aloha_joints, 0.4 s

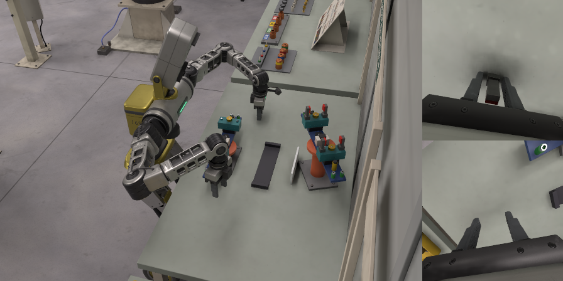R joints 116 73 -95 111 -75 106 -127, 370 -340 1022, 0 0 -100, 23 97 0, 50. L joints 77 75 -81 118 -94 89 -131, 367 325 864, 0 0 -100, 10 -99 0, 38. Torso joints 347. Base. Camera 743 -1414 2206, -26 72 -64, 95 30 -5
[1.341, 1.316, -1.411, 2.064, -1.649, 1.546, -2.292, 0.34, 2.031, 1.275, -1.659, 1.936, -1.314, 1.849, -2.215, 0.46, 0.347, 0.000, 0.000, 0.000]

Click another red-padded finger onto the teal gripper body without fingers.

[1.344, 1.315, -1.408, 2.064, -1.645, 1.552, -2.283, 0.00, 2.031, 1.275, -1.660, 1.936, -1.314, 1.849, -2.215, 0.46, 0.347, 0.000, 0.000, 0.000]
